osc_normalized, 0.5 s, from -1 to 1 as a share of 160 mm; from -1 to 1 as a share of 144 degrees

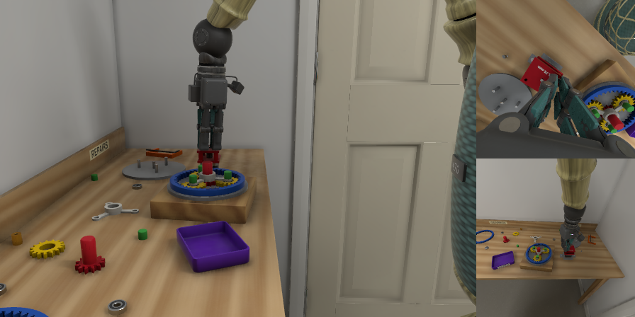R 660 -243 95, 5 2 -100, -51 86 -1, 7. Camera 392 642 295, 21 -94 -25, -98 -22 0

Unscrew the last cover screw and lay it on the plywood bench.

[-0.092, 0.040, 0.000, 0.000, -0.001, 0.444, 1.00]
